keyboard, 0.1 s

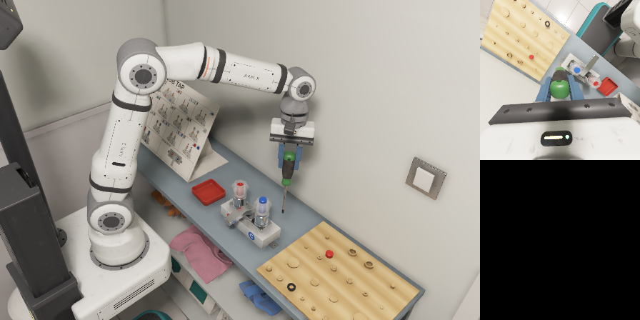R 146 714 896, -2 99 -14, -99 0 15, 31. Base. Camera 1873, 1 62 79, 100 -2 0

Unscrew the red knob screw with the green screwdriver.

> a15 r7 w13 i1 e5 x9
